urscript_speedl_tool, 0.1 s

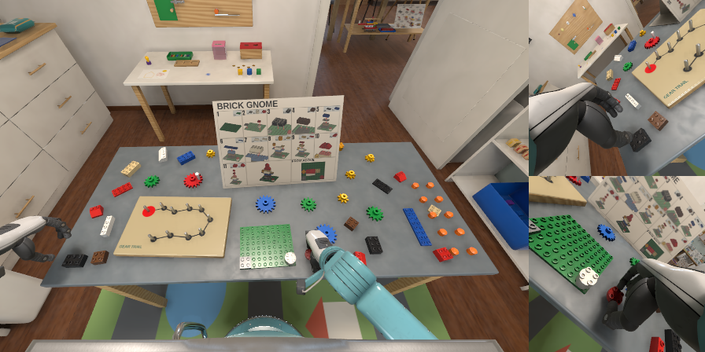R 133 613 197, 0 100 0, -8 0 100, 15, tips 17 25 107, 17 67 108, 6 44 65. L -523 521 190, 0 100 -1, 1 -1 -100, 40, tips 15 -19 124, 24 -74 125, 7 -74 125. Base. Head 0 52. Camera 632, 0 78 62, 100 0 0

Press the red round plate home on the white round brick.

speedl(in_tool([0.105, -0.012, -0.134, -0.01, 0.00, 0.04]), a=5) # right
rq_move(254) # right
set_thumb([0.000, 0.000, 0.000]) # right
set_index([0.000, 0.000, 0.000]) # right
set_middle([0.000, 0.000, 0.000]) # right
speedl(in_tool([0.000, 0.000, 0.000, 0.00, 0.00, 0.00]), a=5) # left
rq_move(148) # left
set_thumb([0.000, 0.000, 0.000]) # left
set_index([0.000, 0.000, 0.000]) # left
set_middle([0.000, 0.000, 0.000]) # left
set_base([0.000, 0.000, 0.00])
set_head([0.00, 0.00])
